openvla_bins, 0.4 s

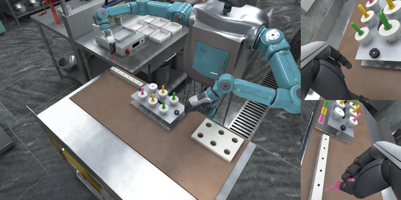R -240 -314 1323, 1 65 76, 35 71 -61, 3, tips 15 35 124, 21 52 125, 4 56 126. L 220 58 1026, 2 68 73, 100 -7 4, 46, tips 15 -5 125, 15 -88 126, 6 -43 74. Base. Camera 1798, -2 -68 -73

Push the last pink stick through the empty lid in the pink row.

178 153 85 125 110 108 0 128 130 127 128 128 128 128 127 128 128 128 128 128 128 128 122 128 128 128 128 128 128 128 128 128 128 128 128
